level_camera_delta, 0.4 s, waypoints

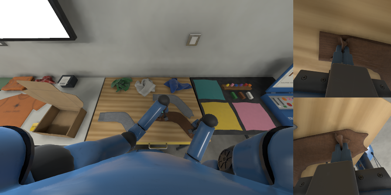R 352 747 198, 1 100 0, 55 0 -84, 5. L 109 752 332, -1 100 0, 100 1 3, 5. Base. Head 0 56. Camera 1572, 0 83 56, 100 0 0

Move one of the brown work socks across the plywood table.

R501500498500500500515 L498500500500500500505 B500500500
